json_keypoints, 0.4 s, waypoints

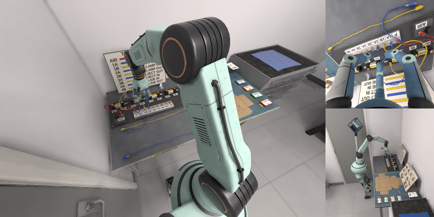R 521 137 205, -2 -1 -100, 77 64 -2, 28, tips 0 -21 147, 19 11 146, -19 11 147. Base. Head -20 53. Camera 38 185 709, 56 -21 -80, -34 -94 0
{"arm": {"points": [523.9, 138.1, 325.2, 503.0, 121.4, 205.8, 539.8, 151.9, 204.7], "thumb": [0.0, -21.5, 146.8], "index": [18.8, 11.2, 146.4], "middle": [-19.3, 11.3, 146.6]}, "base": [0.0, 0.0, 0.000], "head": [-0.350, 0.926]}

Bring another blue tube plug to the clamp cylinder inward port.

{"arm": {"points": [513.7, 167.2, 325.6, 469.2, 158.4, 212.0, 515.2, 168.2, 203.3], "thumb": [0.0, -22.1, 146.9], "index": [18.7, 11.2, 146.5], "middle": [-19.2, 11.1, 146.7]}}
